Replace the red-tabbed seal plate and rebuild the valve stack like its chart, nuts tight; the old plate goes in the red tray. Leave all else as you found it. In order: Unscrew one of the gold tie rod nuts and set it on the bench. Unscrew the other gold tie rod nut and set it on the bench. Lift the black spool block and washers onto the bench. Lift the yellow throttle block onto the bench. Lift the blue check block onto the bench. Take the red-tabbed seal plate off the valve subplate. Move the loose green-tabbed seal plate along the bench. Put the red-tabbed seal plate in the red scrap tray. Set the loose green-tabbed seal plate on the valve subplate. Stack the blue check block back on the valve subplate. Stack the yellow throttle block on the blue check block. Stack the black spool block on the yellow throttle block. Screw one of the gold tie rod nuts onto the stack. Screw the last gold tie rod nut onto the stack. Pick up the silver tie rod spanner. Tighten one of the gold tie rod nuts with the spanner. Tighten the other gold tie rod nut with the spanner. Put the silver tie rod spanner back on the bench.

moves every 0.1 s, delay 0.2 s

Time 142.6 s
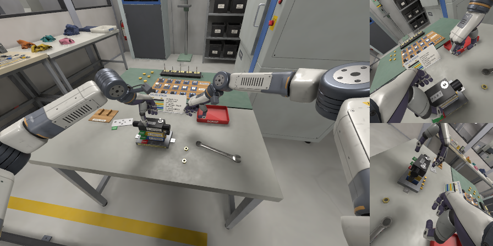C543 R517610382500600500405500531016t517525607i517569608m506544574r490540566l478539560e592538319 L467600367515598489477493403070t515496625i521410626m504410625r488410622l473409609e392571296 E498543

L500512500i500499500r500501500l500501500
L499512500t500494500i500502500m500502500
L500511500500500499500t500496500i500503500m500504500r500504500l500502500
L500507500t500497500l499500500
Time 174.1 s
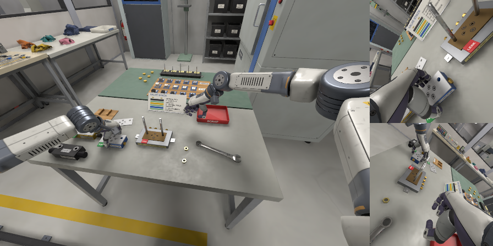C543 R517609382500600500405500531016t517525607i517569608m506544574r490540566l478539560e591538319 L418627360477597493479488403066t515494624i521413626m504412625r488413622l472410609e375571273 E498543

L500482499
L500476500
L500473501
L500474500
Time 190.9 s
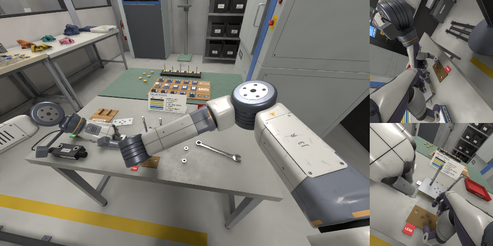C543 R462622335479598502514501599038t515510615i515583617m506543574r490540566l479539560e547552325 L431609343505594534401501513039t515490616i515416617m506456574r490460566l478461559e369567261 E498543

L487490546499493501500
L489493543498487501500
L491496538496477500500
L493500532495469500500
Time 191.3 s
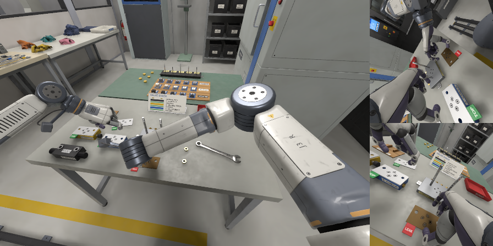C543 R462623335479598503514500599040t515509615i515584616m506543574r490540566l479539560e547552324 L425605360503594533400500507039t515490616i515416617m506456574r490460566l478461559e374569272 E498543

L494503529494463499500
L495505527494459498500
L494506526494458497500
L494507525495457496500
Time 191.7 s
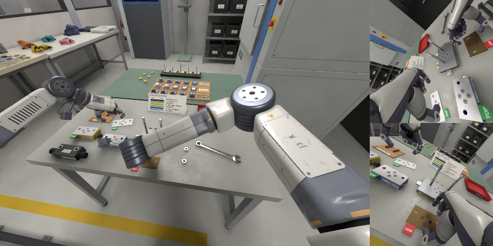C543 R462623335479598503514500599040t515509615i515584616m506543574r490540566l479539560e547552324 L421605375490597520411500455039t515490616i515416617m506456574r490460566l478461559e379569280 E498543

L494506525496457495500e507495513
L494506526496457494500
L493505526497458493500
L494507524499459493500
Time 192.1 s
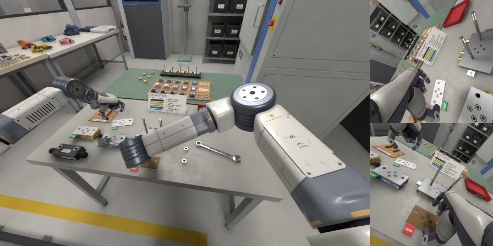C543 R462622335479598503514500599040t515509615i515584616m506543574r490540566l479539560e547552325 L418607384488599507447500415039t515490616i515416617m506456574r490460566l478461559e381567284 E498543

L494513521500463494500
L495520518500469495500
R500500500 L496525512501478496500
L498526507501486498500
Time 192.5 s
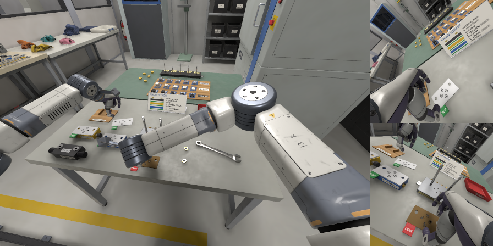C543 R462622335479598503514500599040t515509615i515584616m506543574r490540566l479539560e547552325 L415612394498600500505500400039t515490616i515416617m506456574r490460566l478461559e388568293 E498543

L499522503501493499500
L500517501e502503502
L499510500
hold
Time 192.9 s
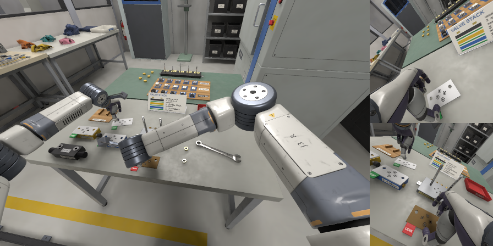C543 R462622335479598503514500599040t515509615i515584616m506543574r490540566l479539560e547552324 L415621396500600500518500402039t515490616i515416617m506456574r490460566l478461559e390572294 E498543

hold
hold
R500507500e501509501 L501507501
R500514500500499499500e501520500 L501514502499501500500
R500516500e503524500 L501516502
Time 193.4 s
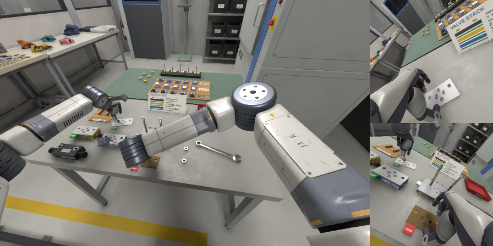C543 R462622335479598503514500599040t515509615i515584616m506543574r490540566l479539560e547552325 L415622396500600501518501402039t515490616i515416617m506456574r490460566l478461559e390572294 E498543

R500513501e501521499 L501513502
R500511500e502517499 L501511500
R500511499e503516499 L500511499
R500510500e503514499 L499510500
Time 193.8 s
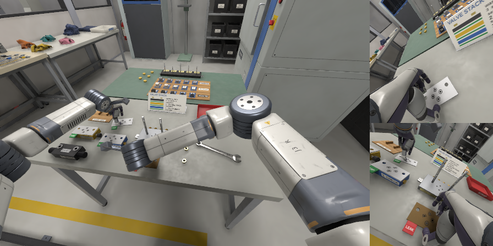C543 R462628335480598502513500599040t515509615i515584616m506543574r490540566l479539560e548562324 L415628397500600500517500401039t515490616i515416617m506456574r490460566l478461559e392574294 E498543

R500508501t500502499i500499499e501514498 L500507501t500499498i500501499
R500505500t500505500i500496500m500500499r500500499l500500499e501514498 L500505500t500496499i500504500m500500499r500500499l501500500
R500504500t500510499i500491499m500500497r500500497l500501498e501513498 L500505500t501488498i501512498m500500497r500500498l501500498
R500505501t501521496i502480495l501500497e501512498 Lt502476495i503524494r500500497
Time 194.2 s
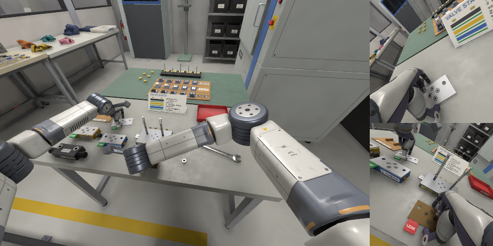C543 R462632335480598502513500599039t515509615i515584616m506543575r490540566l479539560e548566324 L415632397500600500517500401039t515491615i515416616m506456574r490460566l478461559e392575295 E498543

Rt502526493i503476492m500500497r500500497l501500497e501511498 Lt503471492i504529490m500500497r500500497l501500497
Rt502520496i503483495m500500497r500500497l501500498 L500505500t502476493i503523492m500500497r500500497
Rt502521495i503482494m500500497l500500498 Li504524491m500500497r500500497l501500498
Rm500500497r500500497l500500498 L499505500t502475492i504524490m500500497r500500497l500500498
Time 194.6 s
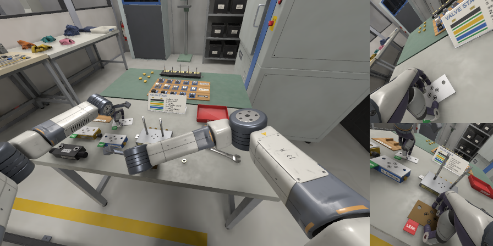C543 R462632335479598503513500599029t516515614i516576615m506543571r491540563l479539557e549571324 L415632397500600500517500401029t515484614i515423615m506456571r490460563l479461557e392576295 E498543

R500505501t501523494i503481493m500500497l500500498e501509498 Lt503474492i505525490m500500497l500500498
Rt501524493i503480492m500500497r500501497l500501498 L499505500t502473491i504525489m500500497r500499497l500500498
R500505501500500500500 Lt503472490i505526488m500500497l500499498
Rt500525492i502479491m500501498l500501499e501506499
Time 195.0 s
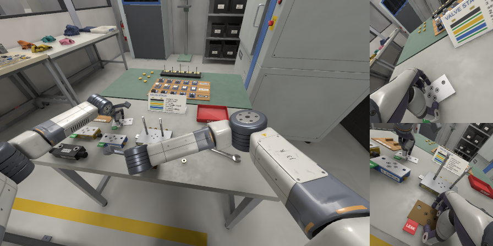C543 R462632335479598503513500599030t517515613i517576615m506543567r491540560l479539554e550573323 L415632397500600500517500401029t516484614i516423615m506456567r490460560l479461554e392576295 E498543

R499503501t501525492i502478491m500501498r499501499l500501499 L500504500m500499497r500499498l500499498
R500500501t501526492i503477490r499501499l500501499e501505499 L500500500
R500496501 L500496500499501500500
R500491500t502527491i504475489r500501499l500501499 L500491500r499499499l500499499
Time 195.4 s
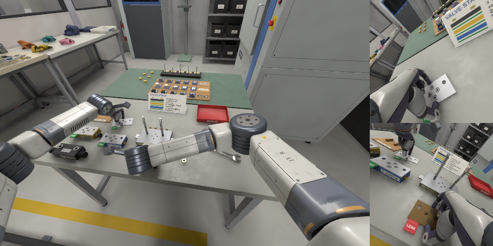C543 R462632335479598503513500599030t516515613i516577614m506544564r490541558l479541553e550575323 L415632397500600500517500402030t516484613i518423614m506455564r490459557l478459552e392576295 E498543

R500487500 L500487500
R500491500t503528490i504474488m500501499r500501499 L500491500
R500497500
hold
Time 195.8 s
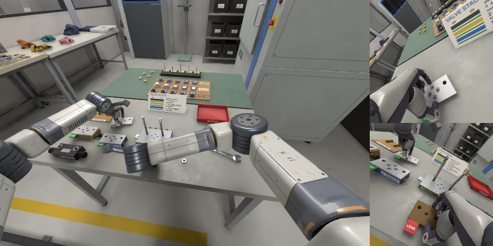C543 R462628335479598503513500599030t516515613i516577614m506544564r490542557l478542552e551573323 L415628397500600500517500401030t516484613i518423614m506455563r490458556l478458551e392574294 E498543

L500499500
R501498499 L500497499
R504490500 L502489496
R510482501500499500500 L504480491500501500500
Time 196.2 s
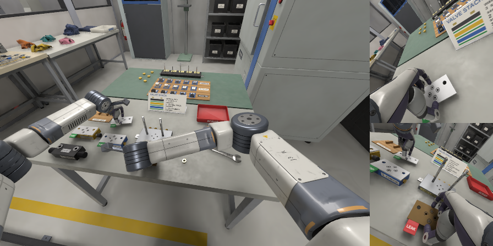C543 R462628335479598503513500599031t516516612i518577614m506545563r490543557l478542552e551573323 L415628397500600499516499401030t516484613i518423614m506455563r490458556l478458551e392574294 E498543

R520479502500498500500 L506473482500503500500
R530479502500497500500e532486504 L509471472500504500500
R540482503500496500500e543486502 L512472463500505500500
R547485504500495500500e553486499 L515475457500506500500
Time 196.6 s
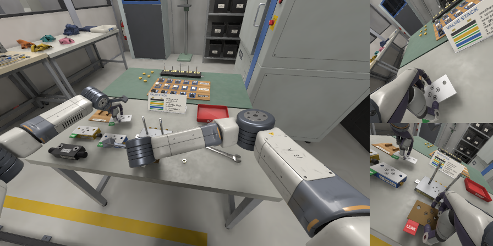C543 R468621336479598502511500599031t516516612i518577614m506545563r490543557l478542552e559569324 L417619391500600500514500401030t516484613i518423614m506455563r490458556l478458551e386571289 E498543

R551488505500494500500e557487494 L516481454499506500500
R552489505500494500500e560488489 L516486452499506500500
R551489505500495500500 L516493450499506499500
R550490506499495500500 L516499449499507499500t504472490r500499500
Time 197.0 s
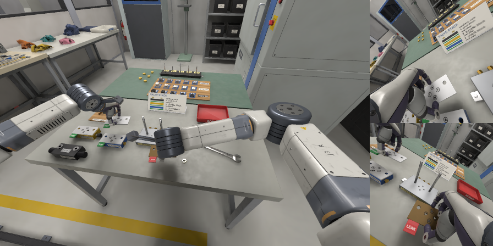C543 R488615338479598501504499600031t516516612i518577614m506545563r490543557l478542552e583563322 L423610373499600500506500400030t516484613i518423614m506455563r490458556l478458551e377567278 E498543

R547491512499495499500t504528491i502474488r500501499l500500499 L516505449499507500500
R542493519500496499500e545490477 L519508452499506500500
R535497527500497500500e533492480 L525510458499506499500
R530500536500498500500e524495484 L531509466499505499500
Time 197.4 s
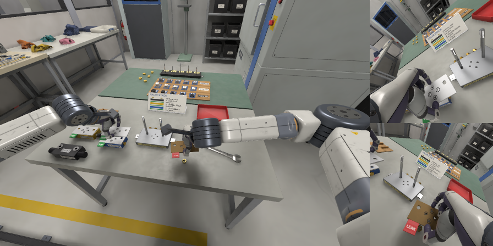C543 R509611342479598499496500600031t517516613i518577614m506545563r490543556l478542551e605560313 L430610352499600500497500400030t517484613i518423614m506455563r490457556l478458551e371566267 E498543

R524502543500498500500e514498490 L539510475499504500500
R521503548e507499495 L546510482500503500500e514510526
R520505549500499500500e501501499 L546512488500503500500
R520505549500499500500e499499501 L541512491
